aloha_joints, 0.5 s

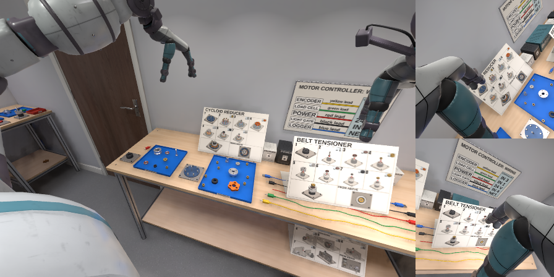R joints 98 22 -50 106 51 -115 60, 694 0 482, 0 0 -100, 100 0 0, 119, tips 21 -13 152, 30 130 154, 6 130 155. L joints 20 103 19 96 101 -73 8, 595 604 536, -1 1 -100, -100 5 1, 119, tips 21 14 152, 34 -130 154, 9 -130 154. Torso joints 519. Camera 154 59 665, 64 56 -53, 66 -75 0
[0.345, 1.804, 0.334, 1.683, 1.757, -1.280, 0.142, 1.00, 0.021, 0.014, 0.152, 0.034, -0.130, 0.154, 0.009, -0.130, 0.154, 1.716, 0.375, -0.866, 1.850, 0.886, -2.009, 1.044, 1.00, 0.021, -0.013, 0.152, 0.030, 0.130, 0.154, 0.006, 0.130, 0.155, 0.519]

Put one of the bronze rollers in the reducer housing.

[0.188, 1.811, 0.446, 1.651, 1.787, -1.244, 0.049, 1.00, 0.021, 0.013, 0.152, 0.034, -0.130, 0.154, 0.009, -0.130, 0.154, 1.713, 0.376, -0.867, 1.849, 0.886, -2.006, 1.044, 1.00, 0.021, -0.013, 0.152, 0.030, 0.130, 0.154, 0.006, 0.130, 0.155, 0.520]
